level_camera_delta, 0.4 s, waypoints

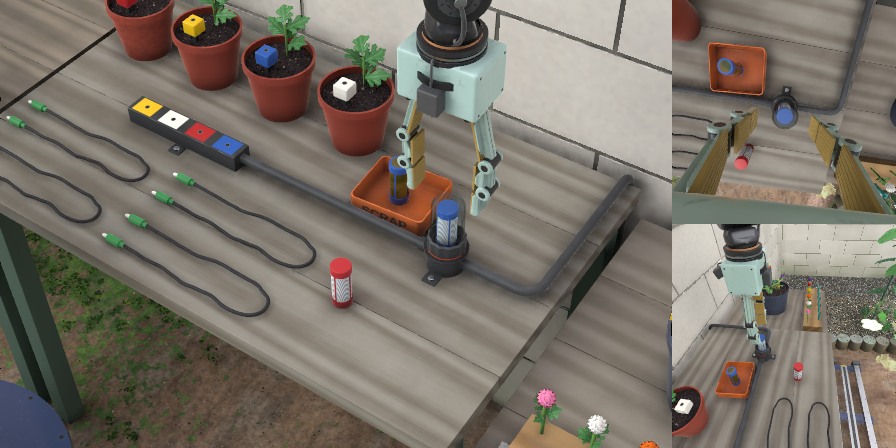R 116 1090 1150, 1 100 0, 83 -1 -56, 90. Camera 1254, -3 71 70, 100 4 0

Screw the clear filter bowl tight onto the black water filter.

R453425498500500501500
